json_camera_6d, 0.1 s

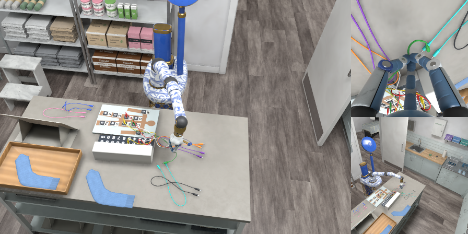R -11 213 2054, -18 72 67, -82 26 -50, 0, tips 0 -5 148, 8 4 149, -2 5 146. Base. Camera 1796, 1 -65 -76
{"arm": {"position": [-0.011, 0.213, 2.054], "rotation": [0.535, 0.645, -0.546, -0.824, 0.257, -0.505], "gripper": 0.000, "thumb": [0.000, -0.005, 0.148], "index": [0.008, 0.004, 0.149], "middle": [-0.002, 0.005, 0.146]}, "base": [0.000, 0.000, 0.000]}

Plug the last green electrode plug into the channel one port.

{"arm": {"position": [-0.005, 0.211, 2.055], "rotation": [0.648, 0.574, -0.501, -0.743, 0.332, -0.581], "gripper": 0.040, "thumb": [0.000, 0.022, 0.128], "index": [-0.027, -0.016, 0.117], "middle": [0.026, -0.015, 0.119]}, "base": [0.000, 0.000, 0.000]}
